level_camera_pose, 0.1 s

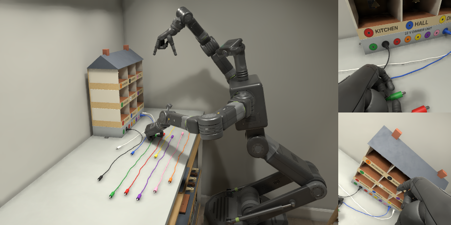R -25 155 1583, 0 100 0, -98 0 20, 72, tips 15 -12 123, 15 106 124, 6 44 74, -10 40 66, -21 39 60. L -80 601 1478, 13 85 51, 97 -1 -24, 10, tips 17 -29 107, 18 -65 108, 6 -43 74, -10 -40 66, -22 -39 59. Base. Camera 602, 0 30 95, 100 1 0
R494539646500600500402500520072t500500500i500500500m500500500r500500500l500500500 L480650620513585551597499476010t500500500i500500500m500500500r500500500l500500500 B500500500

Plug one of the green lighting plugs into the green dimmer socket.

Rl500500501 L480652619513585551597499476010
